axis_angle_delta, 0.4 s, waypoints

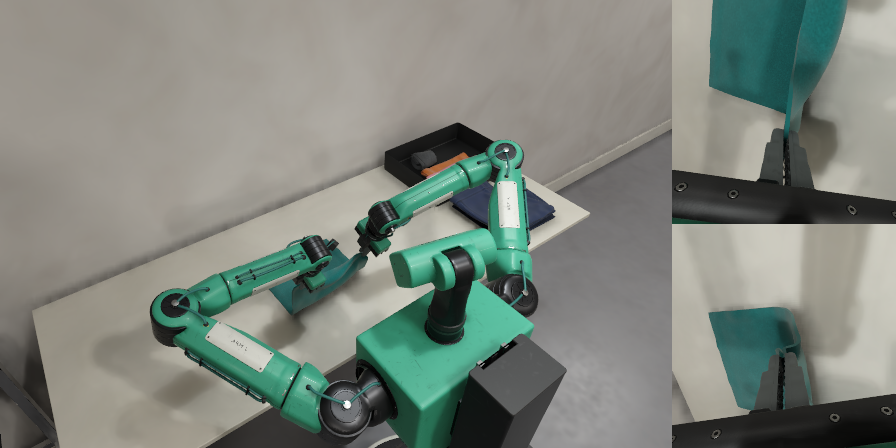R 523 -154 1008, 40 2 -92, -92 -4 -40, 4. L 520 79 1010, 41 2 -91, -91 -5 -41, 3. Base. Camera -321 503 2039, 63 -42 -65, -57 -82 -3

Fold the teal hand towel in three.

right position: -3.6 0.1 -2.3; rotation: 0.00 1.00 0.02 3.2; gripper: 0.4
left position: -3.6 -0.1 -2.5; rotation: -0.02 1.00 0.02 3.2; gripper: 0.5
base: 0.0 0.0 0.0
